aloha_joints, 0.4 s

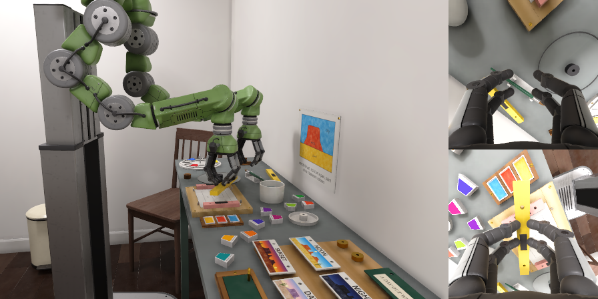R joints -8 -43 78 68 134 129 -18, 396 -152 99, 1 0 -100, -94 33 -1, 9, tips 18 -11 143, 18 14 145, -18 14 145, -18 -14 145. L joints -8 -5 48 64 52 -137 29, 504 139 92, -1 -1 -100, -86 51 1, 32, tips 18 24 146, 18 -24 147, -18 -24 146, -18 24 146. Torso joints 771. Base. Camera 381 -1184 413, 2 98 -20, 100 -2 1
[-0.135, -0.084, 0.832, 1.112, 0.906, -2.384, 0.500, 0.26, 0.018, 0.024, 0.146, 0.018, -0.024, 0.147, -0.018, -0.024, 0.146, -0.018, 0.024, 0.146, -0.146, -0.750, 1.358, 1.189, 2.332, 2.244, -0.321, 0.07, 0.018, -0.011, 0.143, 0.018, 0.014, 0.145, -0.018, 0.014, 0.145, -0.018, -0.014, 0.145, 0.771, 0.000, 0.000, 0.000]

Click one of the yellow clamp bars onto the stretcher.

[-0.005, 0.212, 0.664, 0.900, 0.787, -2.217, 0.692, 0.25, 0.018, 0.023, 0.146, 0.018, -0.024, 0.147, -0.018, -0.024, 0.146, -0.018, 0.024, 0.146, -0.385, -0.978, 1.349, 1.361, 2.400, 2.147, -0.397, 0.00, 0.018, 0.025, 0.114, 0.018, -0.038, 0.095, -0.018, -0.040, 0.093, -0.018, 0.040, 0.093, 0.768, 0.000, 0.000, 0.000]
